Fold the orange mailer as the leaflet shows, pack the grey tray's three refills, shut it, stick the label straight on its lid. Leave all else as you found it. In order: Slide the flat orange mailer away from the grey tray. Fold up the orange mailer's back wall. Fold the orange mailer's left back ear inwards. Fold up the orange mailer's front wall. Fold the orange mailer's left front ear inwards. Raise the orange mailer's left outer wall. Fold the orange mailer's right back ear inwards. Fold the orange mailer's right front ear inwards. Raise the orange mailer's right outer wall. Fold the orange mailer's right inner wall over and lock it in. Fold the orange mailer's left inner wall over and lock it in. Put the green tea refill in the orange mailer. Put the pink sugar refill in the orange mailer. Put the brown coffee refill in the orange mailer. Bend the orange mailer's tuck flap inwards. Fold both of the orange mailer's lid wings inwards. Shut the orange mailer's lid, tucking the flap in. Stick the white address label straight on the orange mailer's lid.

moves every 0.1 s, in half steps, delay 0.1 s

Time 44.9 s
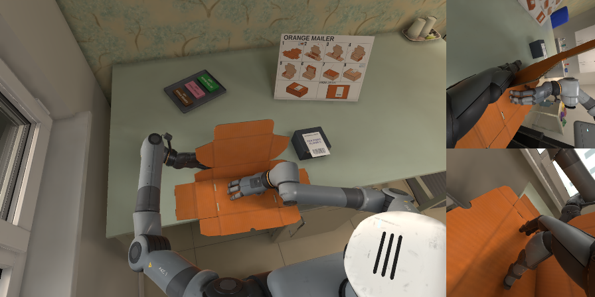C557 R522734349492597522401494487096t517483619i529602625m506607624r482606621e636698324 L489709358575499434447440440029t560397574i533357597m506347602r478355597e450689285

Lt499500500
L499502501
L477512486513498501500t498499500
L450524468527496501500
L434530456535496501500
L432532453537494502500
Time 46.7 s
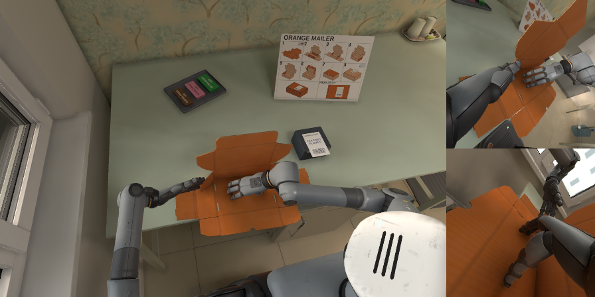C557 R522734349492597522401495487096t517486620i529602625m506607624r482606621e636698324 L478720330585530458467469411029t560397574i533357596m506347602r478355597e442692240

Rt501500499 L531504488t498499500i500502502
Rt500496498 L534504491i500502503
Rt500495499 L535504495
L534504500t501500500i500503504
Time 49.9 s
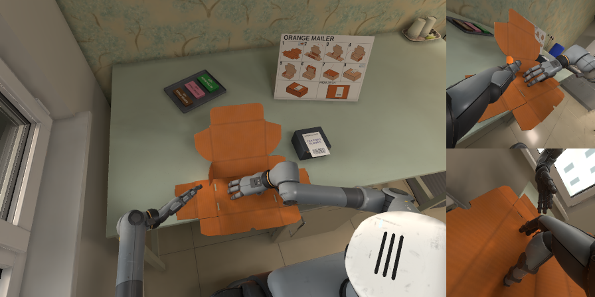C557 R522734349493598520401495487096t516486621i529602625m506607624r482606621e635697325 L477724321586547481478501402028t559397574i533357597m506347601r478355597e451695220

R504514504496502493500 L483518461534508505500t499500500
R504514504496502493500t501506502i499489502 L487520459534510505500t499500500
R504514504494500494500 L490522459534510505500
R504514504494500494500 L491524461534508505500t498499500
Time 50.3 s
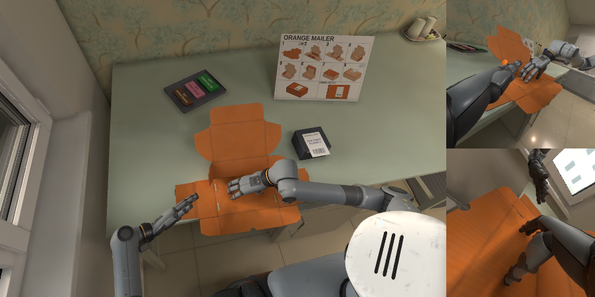C557 R522734349494598517401496487096t517487622i529602625m506607624r482606621e635697326 L473728312583554489472525407029t559398574i533357597m506347601r478355597e458698214

R504514504494502494500 L494528463535508507500t499499500
L495530465535508507500
R506514503496502496500 L495532468533508507500
R504514504494500494500 L494534469533508507500
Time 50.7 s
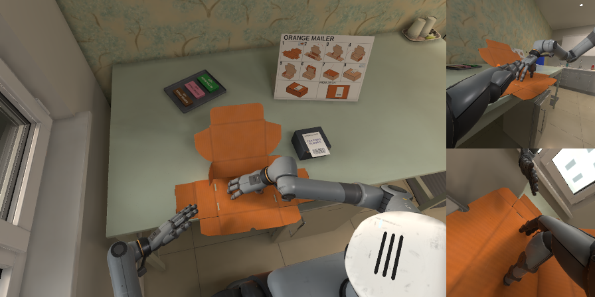C557 R522734349494599514401496487096t517487622i529601625m506607624r482606621e634697326 L472734304580560500465547419028t559397574i533357597m506347601r478355597e465702210

R504514504494500494500 L494538472534508505500t501500500
L497540475534510505500
R506514503494502494500 L497540477535510507500
L497542480535508507500
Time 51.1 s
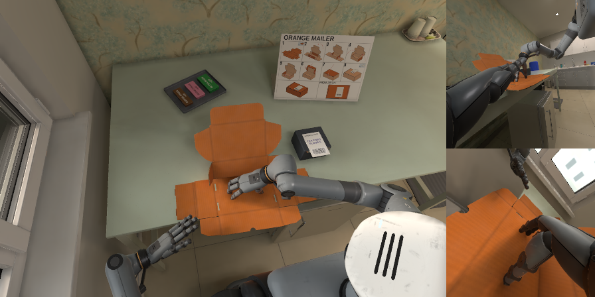C557 R522734349495599511401497487096t517487622i529601625m506607624r482606621e633696327 L471742298578562511458564436029t560397574i533357597m506347601r478355597e470705211

R504514504494500494500 L498544484533508507500t498499500
L497546489533508507500
R503514503496500496500 L497550497535508507500e499516527
R503514503494502494500m500500501 L500554506535508507500t500501500e486512531
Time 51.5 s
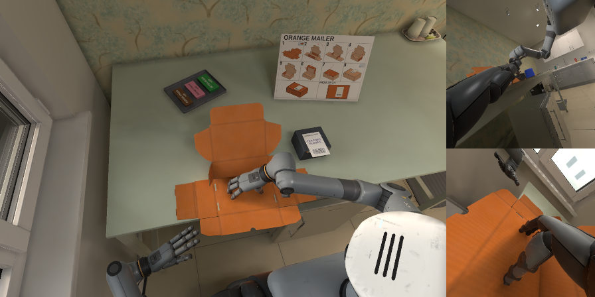C557 R522734349496600507401497487096t517488622i528600625m506607624r482606621e633696328 L470752295576561523452576457028t559397574i533357597m506347601r478355597e472709216

R503514503494502494500i499490502 L500558517535508507500t501501500e479510541
R504514504494500494500i499490502 L499558527535508507500t499500500e474508553
R504516504494500494500 L498556534533508507500e472508563
R503516503494502494500t500503501 L505552538530506507500e475506563
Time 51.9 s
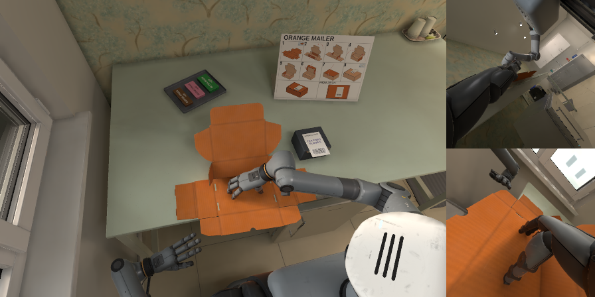C557 R522734350496600503401497487096t517488622i528597626m506608624r482606621e632695328 L470764299575556535446582481029t559397574i533357597m506347601r478355597e467711227

R503516503494502494500 L541532532520504505500e495504523
R503516503494500494500 L581512523e521506481
R506516503494500494500t500503501i499494501 L601502514e539510463
R506514503494502494500i500495501 L605500516e543512467
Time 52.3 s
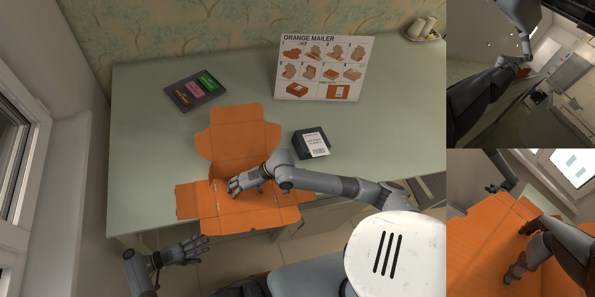C557 R522734350496600500401496487096t518488622i528595626m506607624r482606621e632695329 L482769305574554540444582493028t558397574i533357597m506347601r478355597e470713227

R503514503494502494500i500496501 L602502519e541512473
Rt500501500i500497500 L599500519
R503516503497500494500i500499500m500499501 L582498513
Ri500501500 L562496505497500500500e537506485
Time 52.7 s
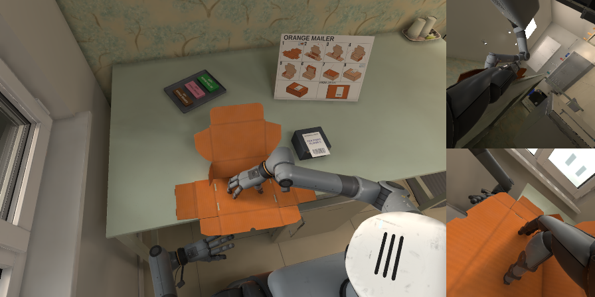C557 R522734350497600497401496488096t517488622i528594626m506608624r482606621e631695329 L504769308574554540444582493028t558397574i533357597m506347601r478355597e478715222

Ri500501500 L535484492484502496500e522498480
Rt499501500i500501500m500498501 L514470480472504492500
Ri500502499 L503462475467506490500
Ri500502499 L500460477465506491500
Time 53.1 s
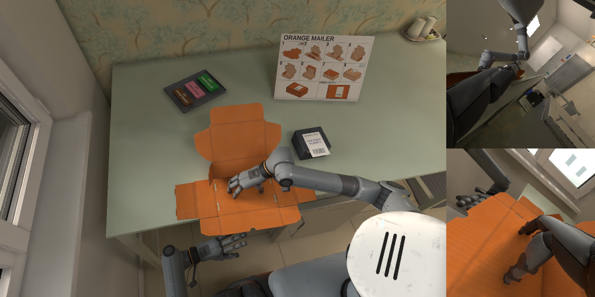C557 R522734350497600497401496487096t517488622i528595626m506608624r482606621e631695329 L511764305576557530446582482028t558397574i533357597m506347601r478355597e480713217

Rm500497501 L498458482463508492500r500503502
Rt499501499i500501500 L497456486465508493500r500502502
Ri501505499 L497456489466508495500r500497495
Rt499502500i501508499 L496456493466508498500r499493492
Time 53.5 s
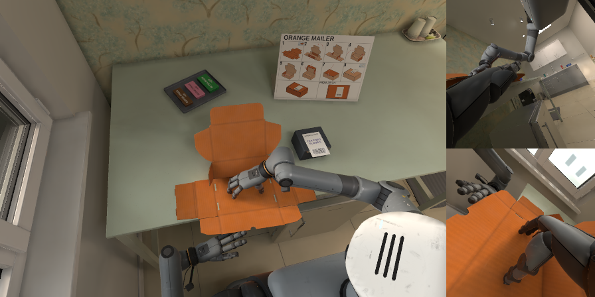C557 R522734350496600498401496487096t517488621i528597626m506608624r482606621e632695329 L511756300581558511449578463028t558397574i533357597m506347601r479362604e475709212

Rt500504501i501509498 L494454497466508498500r499492491
R503516500t500505501 L493454502466506498500r499494493
Rt500505501m500497501 L493452507465506499500r499494492
Rm500496502 L493452510465506499500r499493492
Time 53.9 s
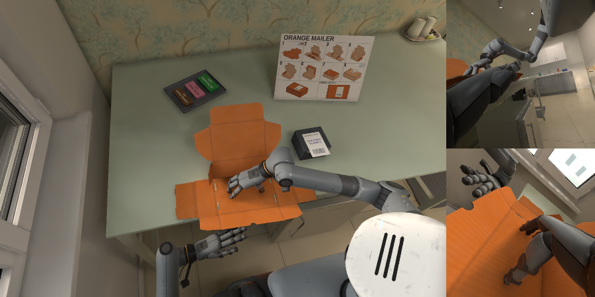C557 R522734350497600498401497488096t517489621i529606623m506608624r482606621e631695329 L510746297581557491447567447028t558397574i533357597m506347601r479359600e469705211

L492452514466506500500r499494493
Rm500495502 L490454519466504503500r499495494
L490454524465504505500r499494492
R503516500496500496500 L490454527465504505500
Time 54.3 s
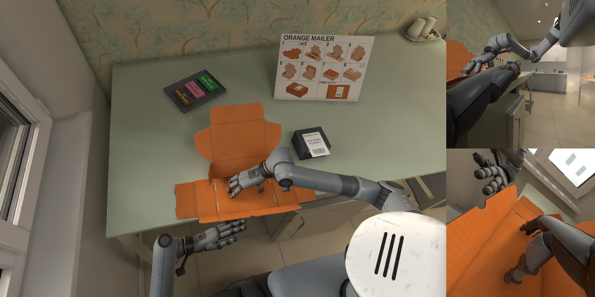C557 R522734350497600498401497488096t517490621i529607623m506608625r482606621e632695329 L508736299580554473444550434028t558397574i533357597m506347601r478357599e461701214

R503516500490500496500 L490458530466502503500
R501516501486500495500m500494501 L490462533468502505500
R503514503480500495500 L489468537473504507500
R503514503476500496500 L488474541477506509500
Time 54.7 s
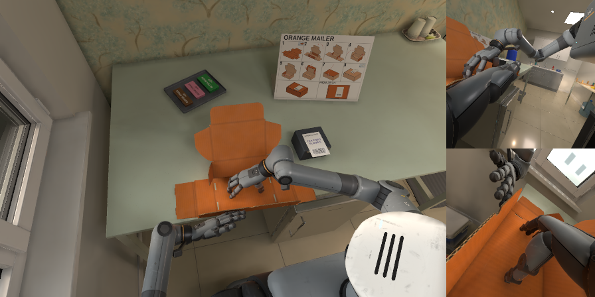C557 R522734351497600492401496488096t517490621i529607623m506608624r482606621e630694330 L506727303577548457440529425028t558397574i533357597m506347601r478357597e453698221

R503514503475500497500 L488480541479506507500
R503514503473500499500t501502501m500494502 L488484541480504506500
R503514503473502502500m500494502 L488492541485504507500
R503514503476502502500m500495501r500501500 L489498540487506507500
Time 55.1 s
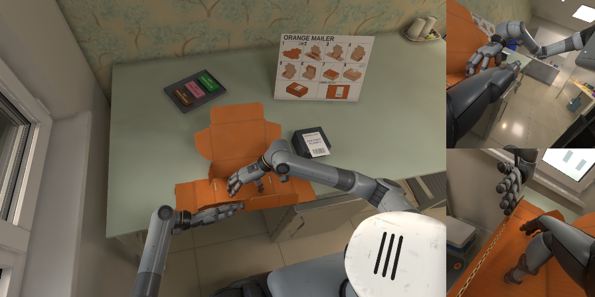C557 R522733351497597476401494489096t517490621i529607623m506606625r482607621e628694331 L504723309572544446435513425028t558397574i533357597m506347601r478356597e448697232

R503514500484502502500 L489502540489506506500
R504516499492502500500t502502500m500501499 L489506537490506507500
Rm500504499 L492506526
Rm500505499
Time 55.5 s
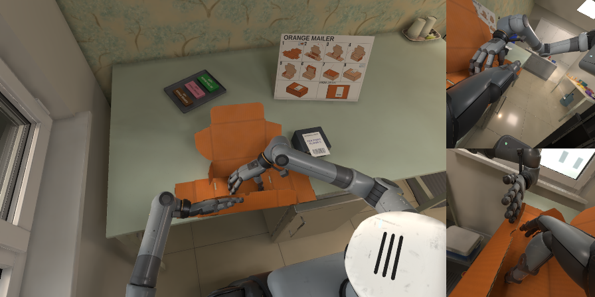C557 R522733352496595468401493490096t516490622i529607623m506603625r482608621e627694331 L502723315566542438430504428028t558397574i533357597m506347601r478356596e446697241

Rr500499501 Lr500496495
R501516496t503501501r500498501 L497504506
R501516496500500500500 L501502493506494497500e497494475
R501516493504500499500r500498501 L505500474513490493500
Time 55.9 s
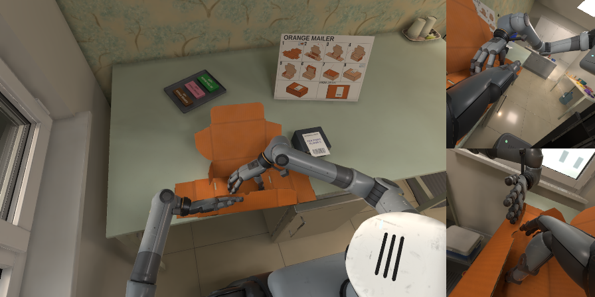C557 R522733352496595469401493490096t517490621i529607623m506607625r482608621e627694331 L502723315567543439431505428028t558397574i533357597m506347601r478356596e446697239

R503518491513500496500r500498501 L507504462520488491500r500496496
R503520489523500494500 L508512457524488490500r500496496
R504520487528500494500 L511522457527488490500
R504518487527500495500t501501500 L511530460530490490500r500499499
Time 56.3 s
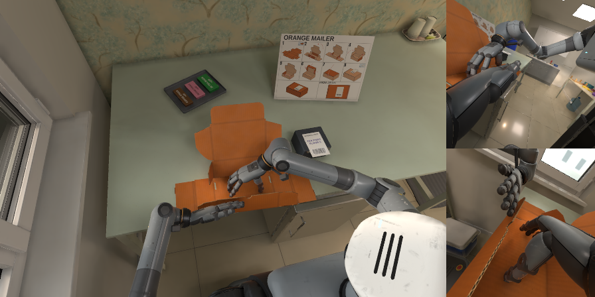C557 R522733351498599483401496489096t518491622i529607623m506607624r482607621e629694331 L505725307574546451438521425028t558397574i533357597m506347601r478352593e451697224

R503516489520498497500 L508538466531492491500
R503516491510498498500r500501499 L507538476531496494500r500501501
L504524487520498497500
R503516494499500496500m500499501 L500510497507500498500r500501501
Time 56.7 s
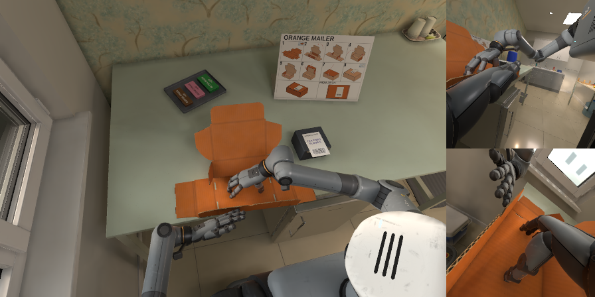C557 R522734351497600497401497488096t518491622i529607623m506608624r482606621e631695330 L507732301579551466443541429028t558397574i533357597m506347601r478353594e458700215

hold
Rt500501500m500498501 Lr500500501
hold
L499500501
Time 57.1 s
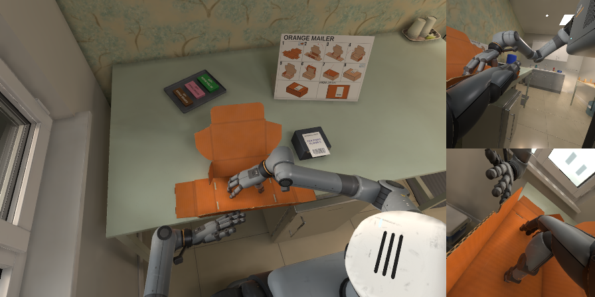C557 R522734351497600498401497488096t518491622i529607623m506608624r482607621e632695329 L507732301579552467443543430028t558397574i533357597m506347601r478353595e458700216

L497498500r500501501
hold
Rm500497502 L497500500r500498498
Lr500498498
